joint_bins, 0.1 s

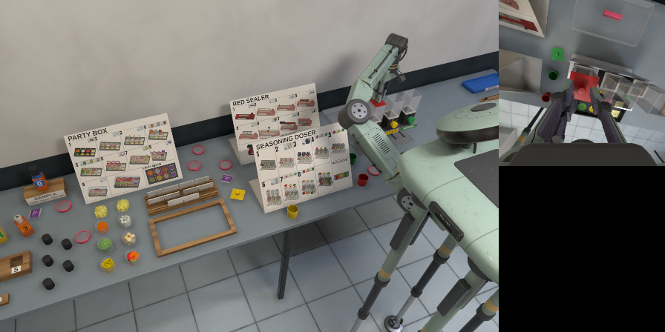R joints -29 118 74 81 -115 -108 -74, 716 -154 1084, 2 1 -100, 24 -97 0, 28. Torso joints 610. Base. Camera -394 878 2107, 65 -25 -72, -36 -93 0

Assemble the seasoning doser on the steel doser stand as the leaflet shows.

123 129 123 129 126 125 131 122 128 128 128 128
